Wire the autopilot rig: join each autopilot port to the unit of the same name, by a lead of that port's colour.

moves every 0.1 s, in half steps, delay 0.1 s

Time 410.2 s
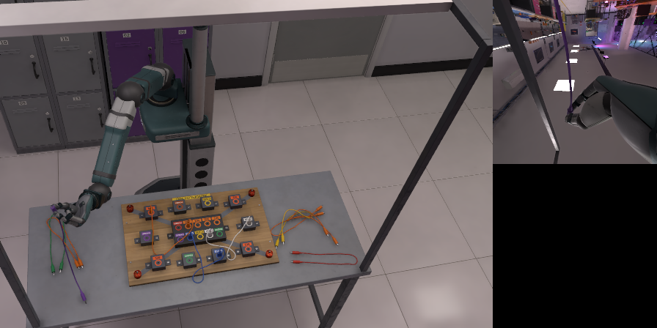C551 R391842467440428465550501413001t513535625i516558625m506545565e427832586

R558542520520480474500t500508498i501493498
R558540520521480473500t500510497i501492497m500500499
R557540522521482473500t502511497i502491497
R557540522521482473500t502512496i502490496m500500498
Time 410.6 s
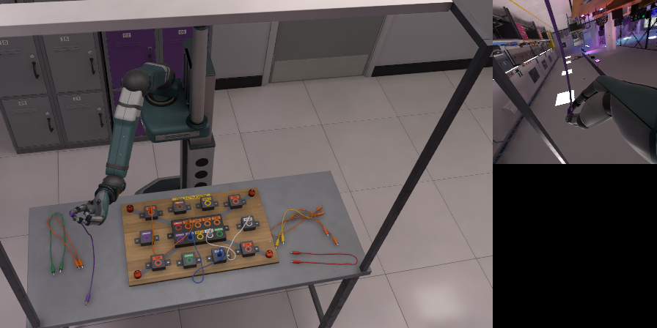C551 R403852471434447447562502422001t512536624i516557625m506545564e432822591

R556538519522484474500t503513496i502489496
R554534518523484472500
R552532519523486472500
R550530522523488472500
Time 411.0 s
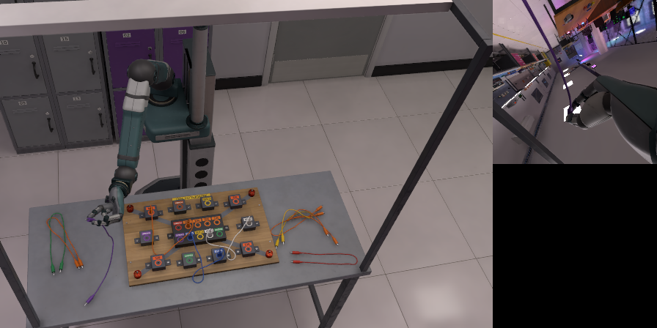C551 R414861475433470432571501430000t512536624i517557625m506545563e436815596

R545530522524490470500
R543528521524490470500
R542526520524492470500
R540522519524494470500t503511497i501490497
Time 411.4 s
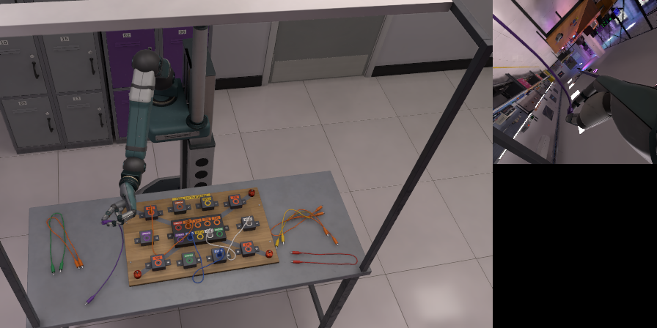C551 R424868479435497424576497435000t512536624i517557625m506545563e440809602

R538522518526496471500t503510497i501492497
R537522517526498471500t503509498i501493498
R536520518526498471500t503507498i501494498
R535520516528500472500t502505499i500496499m500500501
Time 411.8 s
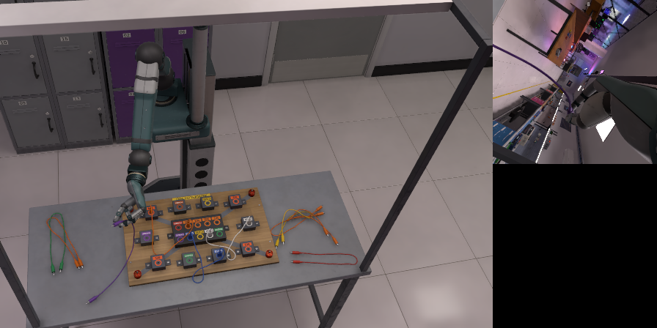C551 R432874483439524424576493436000t512536624i517557625m506545563e442804608

R535520516528502472500t502507498i500494498
R534520513528504472500t502506498i500495498
R534522513528506472500m500500501
R535522511528506472500
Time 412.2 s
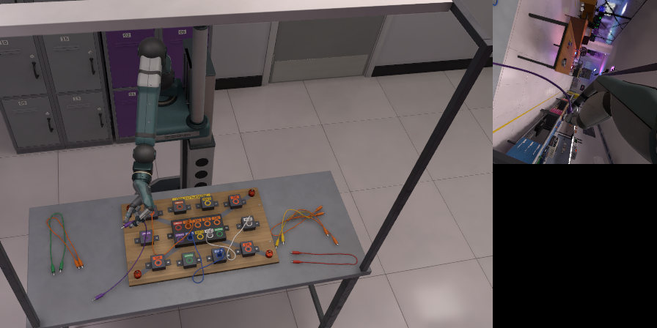C551 R439880486445550433574491433001t513535624i516558625m506545563e444802611

R535522511528508472500m500500501
R534524513526510471500i501495499m500500501
R534526513523512472500
R534528513522514471500
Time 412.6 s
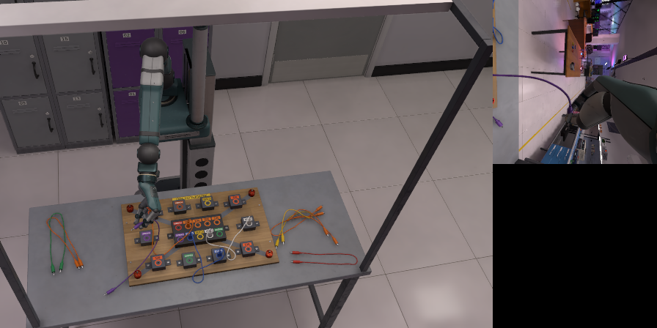C551 R446886489454572448567490426001t513535624i516558625m507545564e446802611

R531528514520516470500
R531528514517518471500
R530528515515520470500
R529530517514520471500
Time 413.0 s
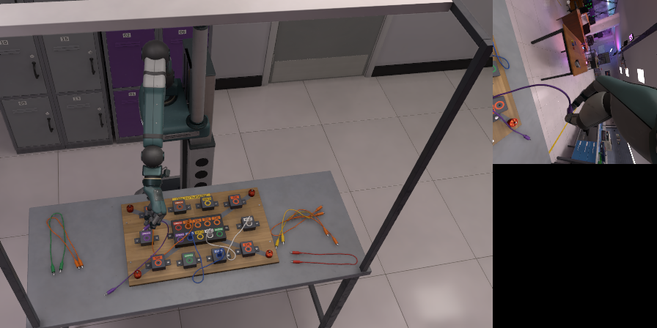C551 R453892493465587464555488417001t513536624i516558625m507545565e447803609

R527530518513522470500
R524530519508524470500
R523530520506524471500
R522530522506524471500
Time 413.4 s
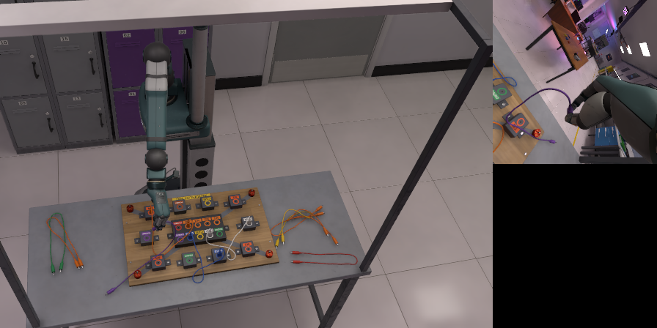C551 R459899497480595476537485408001t513536624i516558625m507545565e448804608

R521530524504524470500
R518530524503524471500
R518530524501524470500
R518530524502524469500
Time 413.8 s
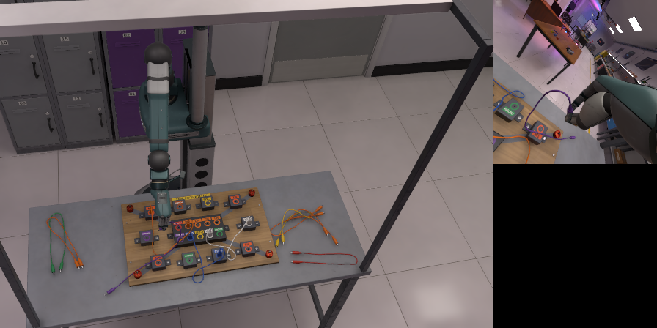C551 R464906502497598481517482403001t513536624i516558625m507545565e449804608

R518532524504524470500
R517532526504524470500
R515532525504524470500
R514534527504524470500
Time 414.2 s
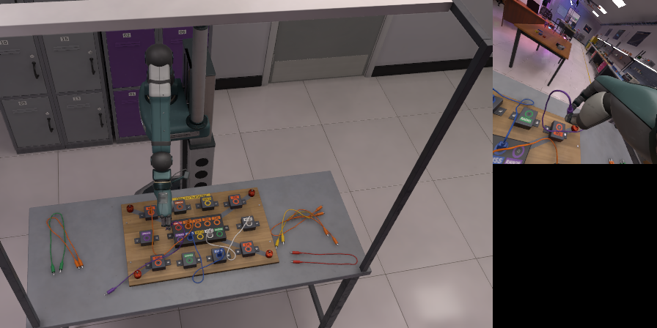C551 R468913507515597482495482402001t513536624i516558625m507545565e450805607

R516536528504524470500
R516536528504524470500
R516536528504524470500
R514534527503524471500
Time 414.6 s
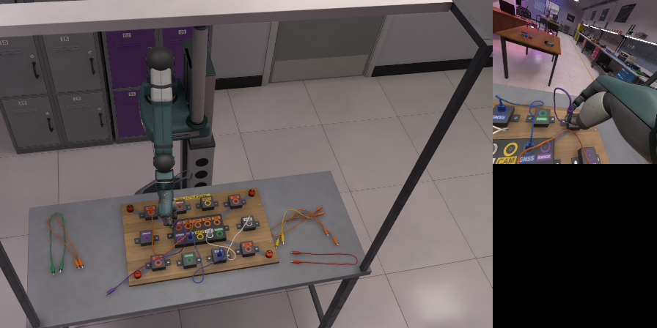C551 R472920513533592480474489404001t513536624i516558625m507545565e451806606

R513534526502522473500
R511526520502516480500
R508516514503510488500
R503508506501504494500
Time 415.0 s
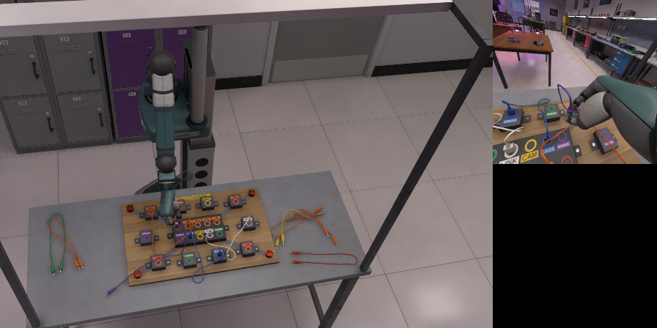C551 R475926517545586476460496409001t513536624i516558625m507545565e453809603

R501502503
hold
R500500500500500500500
hold
R500506500
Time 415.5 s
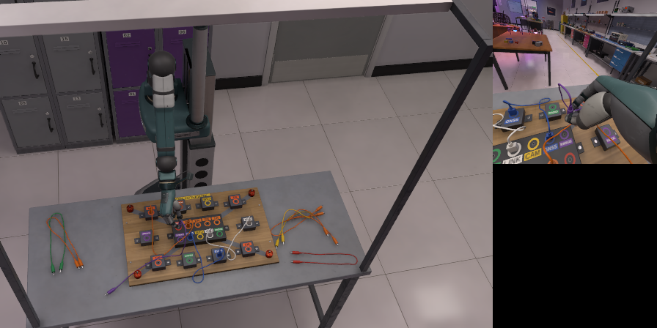C551 R475927518546585476458497409001t513536624i516558625m507545565e453809603

R501516498
R500530496
R500542493
R500548493
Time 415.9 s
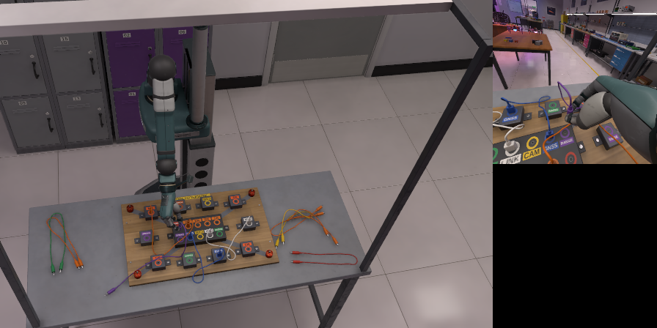C551 R475931517546585476458497409001t513536624i516558625m507545565e453811600

R499548495
R499536497
R499524497
hold
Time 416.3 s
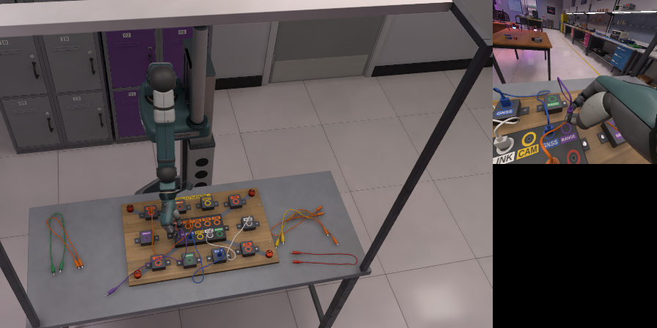C551 R475940516546585476458497409001t513536624i516558625m507545565e454818594

R500504500
hold
hold
R500506504495502497500
R501514510491502495500t501506499i501493498
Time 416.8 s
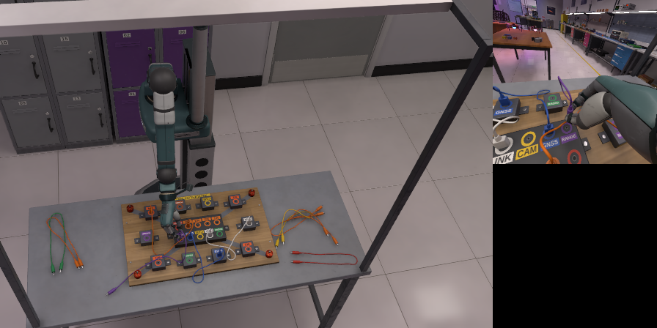C551 R476941516546585475458497409001t513536624i516558625m507545565e454819593

R502520513489502496500t500506499
R503520511490502497500
R502514508
R501508503498500499500
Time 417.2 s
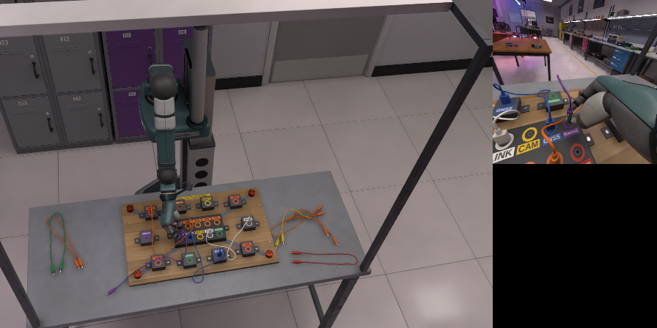C551 R476945518549582469457492410001t513535625i516557625m507545565e455823591

R500504500
R500504500
R501504503
hold
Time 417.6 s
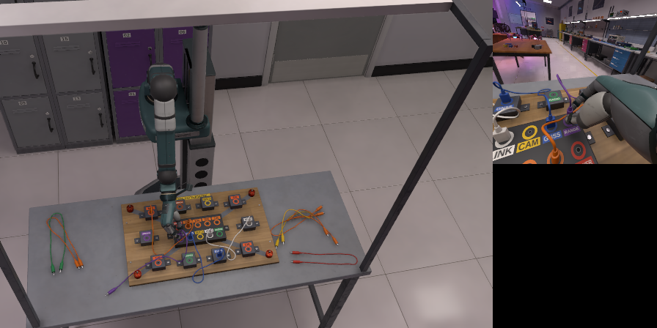C551 R476945518549581469457492410001t513535625i516557625m507545565e455824590

R497502501t502508498m500500499
Rt502507498i501495498
R498502496
R500502496t501507498
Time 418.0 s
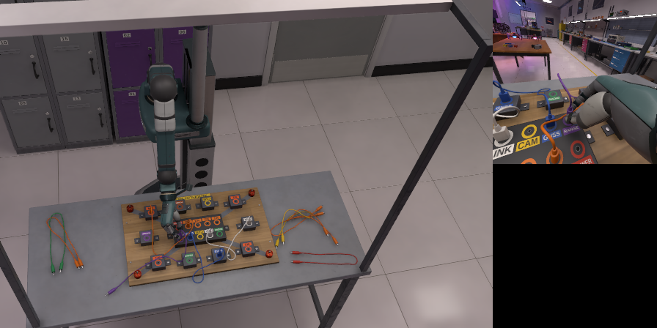C551 R476946518549581469457492410001t513535625i517558625m507545564e455824590

R504502498
R503500502
R502502504
R498502503
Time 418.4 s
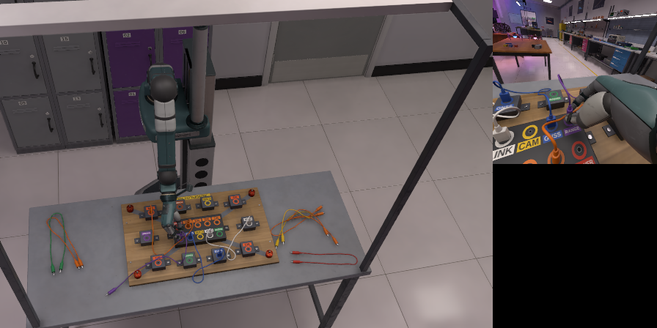C551 R476946518549581469457492410001t514536625i517558625m507545564e455824589

hold
R498504499t500507498i500492498
Rt500509497i501491497
Rt500507498i501492498m500500499
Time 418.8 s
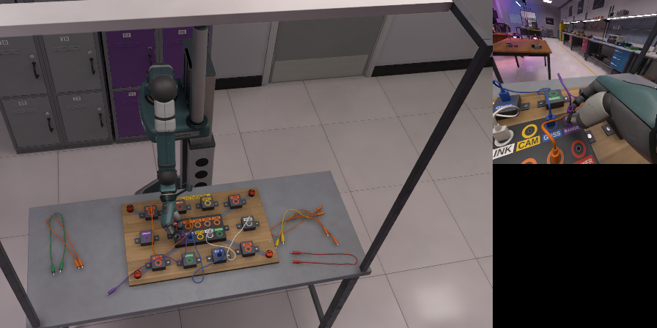C551 R476946518549581469457492410001t514536625i516558625m507545564e455825589

R500504500t500509497i501491497
Rt500511496i501490496
Rt501512496i502489495
R500504500t501514495i502488495
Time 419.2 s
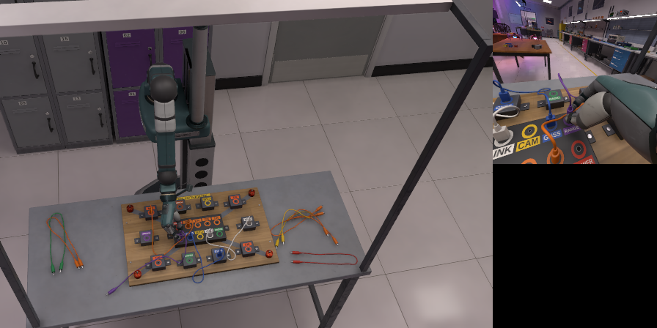C551 R476946518549581469457492410000t513535624i516557625m507545563e455825589

Ri502487495
hold
Rt501516495i502485495
R497504501t502520492i504481492
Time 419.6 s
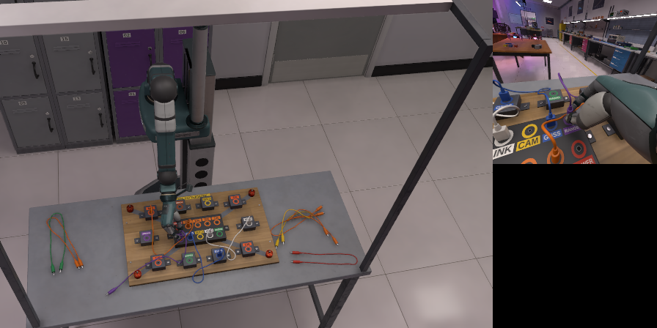C551 R476946518549581469457492410000t513536624i516557624m507545563e455825589

Rt502521492
R498504499i502481491
R500502493
R502502492t507518494
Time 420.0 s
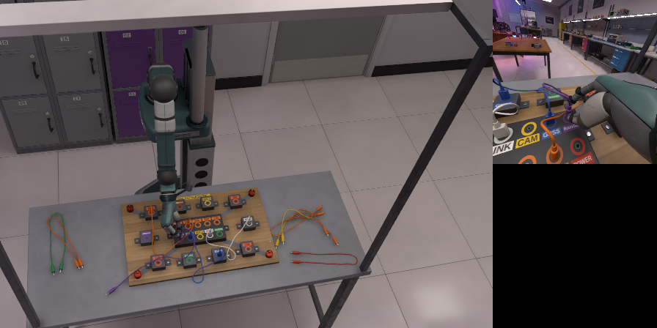C551 R476947519549582469457492410000t509541622i528553624m507545563e455825589

R506502494t509515495i491489495
R506502497t511510497i491492496
R504502500t513508498i494491496
R502504501t515509498i499487493
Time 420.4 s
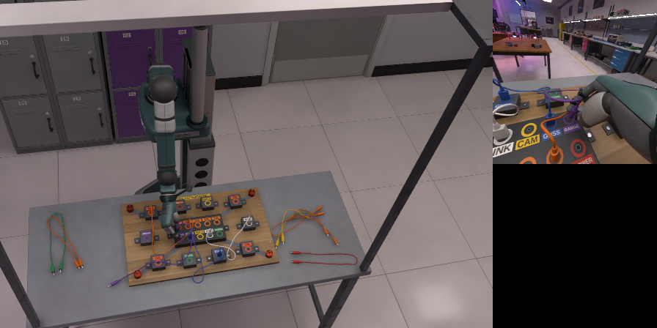C551 R476947518549582469457492410000t500549618i519551623m507545563e455825589

hold
R499504497
Ri496494497
hold
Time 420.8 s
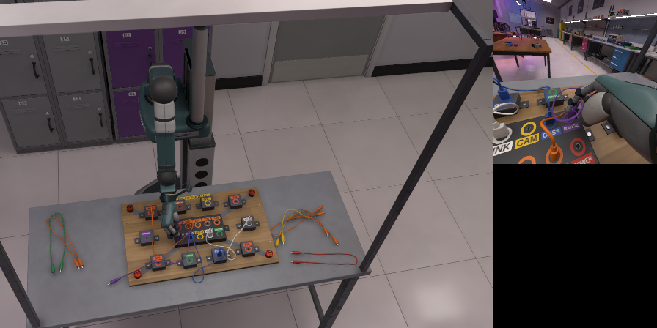C551 R476948518549582469457492410000t504553617i524545620m507545563e455825589

hold
Ri499490495
hold
hold
